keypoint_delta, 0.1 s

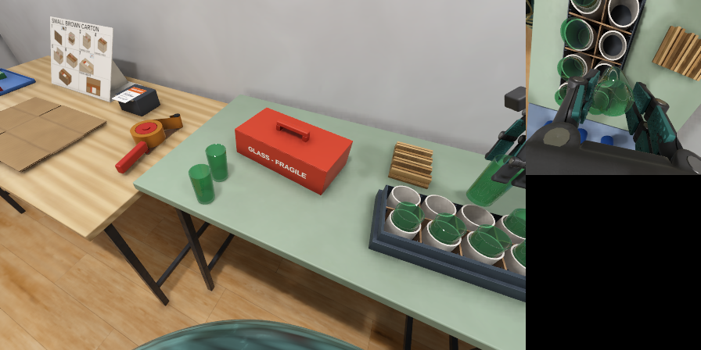R 440 300 328, 0 100 1, 39 -1 92, 49. Base. Camera 496, 0 70 71, 100 0 0

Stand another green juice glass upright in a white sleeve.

R505497483501500502498501494 B500500500
